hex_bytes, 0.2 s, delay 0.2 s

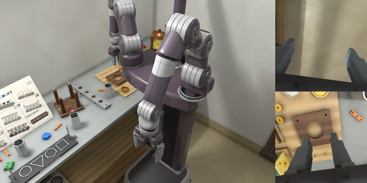R -153 912 1384, -1 100 0, -73 -1 -69, 36. L 33 775 552, 0 100 0, 74 0 -67, 94. Base. Camera 1108, -1 65 76, 100 1 0

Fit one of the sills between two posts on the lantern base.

8008008008008008009DD7FC7FF801800800800000800800800
